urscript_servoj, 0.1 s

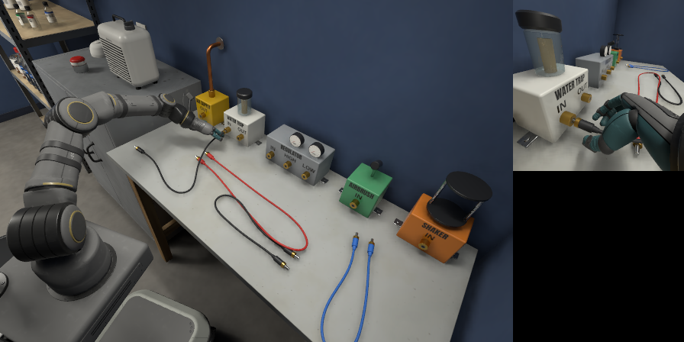R joints 147 -62 138 67 160 -52 -31, 651 -63 44, 60 -23 -76, -36 -93 0, 26, tips 13 19 104, 18 60 105, 4 56 95. Torso joints 465. Base. Camera -83 -476 651, 69 23 -69, 35 -94 3
servoj([2.5636, -1.0812, 2.4007, 1.1781, 2.8006, -0.9079, -0.5464])
rq_move(171)
set_thumb([0.013, 0.019, 0.104])
set_index([0.018, 0.060, 0.105])
set_middle([0.004, 0.056, 0.095])
set_torso([0.465])
set_base([0.000, 0.000, 0.0000])

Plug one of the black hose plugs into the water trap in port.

rq_move(164)
set_middle([0.004, 0.061, 0.101])
